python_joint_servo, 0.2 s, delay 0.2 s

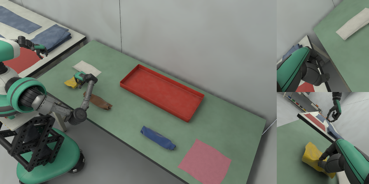R joints 34 40 -37 94 103 -65 -70, 458 -73 50, 2 42 -91, 1 91 42, 0, tips 14 38 125, 16 52 126, 7 45 63, -10 43 56, -22 42 51. L joints 66 86 -65 132 59 -60 49, 444 272 148, 0 -1 -100, -100 8 0, 16, tips 15 -25 125, 15 -68 125, 7 -44 74, -10 -40 66, -21 -39 60. Torso joints 253. Base. Camera -229 -1110 1274, 55 36 -76, 57 -82 3
right.servo_j([0.601, 0.702, -0.641, 1.646, 1.803, -1.134, -1.221])
right.gripper.move(0.000)
right.move_thumb(0.014, 0.038, 0.125)
right.move_index(0.016, 0.052, 0.126)
right.move_middle(0.007, 0.045, 0.063)
right.move_ring(-0.010, 0.043, 0.056)
right.move_little(-0.022, 0.042, 0.051)
left.servo_j([1.159, 1.498, -1.134, 2.298, 1.023, -1.054, 0.851])
left.gripper.move(0.016)
left.move_thumb(0.015, -0.025, 0.125)
left.move_index(0.015, -0.068, 0.125)
left.move_middle(0.007, -0.044, 0.074)
left.move_ring(-0.010, -0.040, 0.066)
left.move_little(-0.021, -0.039, 0.060)
torso.move(0.253)
base.move(0.000, 0.000, 0.000)

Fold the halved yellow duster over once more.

right.servo_j([0.552, 0.715, -0.599, 1.577, 1.865, -1.165, -1.339])
right.move_thumb(0.021, 0.078, 0.103)
right.move_index(0.026, 0.012, 0.101)
right.move_ring(-0.011, 0.043, 0.055)
right.move_little(-0.021, 0.041, 0.051)
left.move_middle(0.007, -0.043, 0.074)
